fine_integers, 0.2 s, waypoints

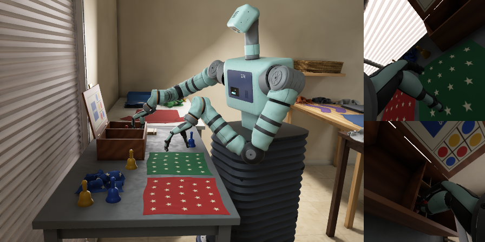R 486 -313 76, 0 0 -100, 82 -57 0, 4, tips 13 33 105, 18 48 104, 3 50 104. L 404 -2 81, 0 0 -100, -100 0 0, 81, tips 13 10 103, 18 -89 104, 3 -89 105. Base. Camera 874 1062 478, -40 -88 -24, -91 41 3
48639,-31324,7573,-27790,-14578,28,378,1324,3266,10473,1834,4773,10435,335,5033,10397,40445,-188,8054,-22203,22207,80,8060,1274,1029,10333,1781,-8898,10428,347,-8947,10526,0,0,0

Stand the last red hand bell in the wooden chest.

48672,-31324,7501,-27732,-14701,23,0,1274,3465,10423,1833,4572,10384,335,4782,10296,40492,-178,8041,-22225,22213,31,8060,1274,1029,10333,1781,-8897,10428,347,-8947,10526,-4,-62,5
